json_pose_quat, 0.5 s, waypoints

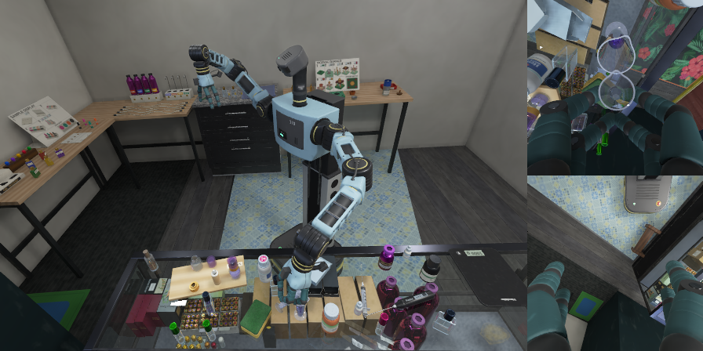R 353 -317 1336, 0 0 -100, 0 100 0, 112, tips 19 -66 131, 19 66 131, -19 66 131, -19 -66 131. L 579 544 1042, 32 -10 -94, 29 96 -1, 22, tips 19 20 130, 19 -18 131, -19 -5 130, -19 5 130. Base. Camera 824 882 1786, -42 -69 -59, -82 57 -8
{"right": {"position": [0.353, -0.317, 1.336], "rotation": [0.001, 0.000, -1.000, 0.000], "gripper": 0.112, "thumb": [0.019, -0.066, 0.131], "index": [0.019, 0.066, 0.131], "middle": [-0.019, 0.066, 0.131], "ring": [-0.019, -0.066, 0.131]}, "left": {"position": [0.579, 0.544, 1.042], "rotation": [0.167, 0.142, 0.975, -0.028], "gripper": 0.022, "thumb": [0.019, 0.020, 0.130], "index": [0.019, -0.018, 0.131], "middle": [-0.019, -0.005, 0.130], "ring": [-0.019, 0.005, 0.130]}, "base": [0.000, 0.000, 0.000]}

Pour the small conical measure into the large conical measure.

{"right": {"position": [0.352, -0.317, 1.336]}, "left": {"position": [0.582, 0.543, 1.031], "rotation": [0.175, 0.142, 0.974, -0.026], "gripper": 0.008, "thumb": [0.019, 0.009, 0.126], "index": [0.019, 0.001, 0.123], "middle": [-0.019, 0.011, 0.121], "ring": [-0.019, -0.010, 0.121]}}
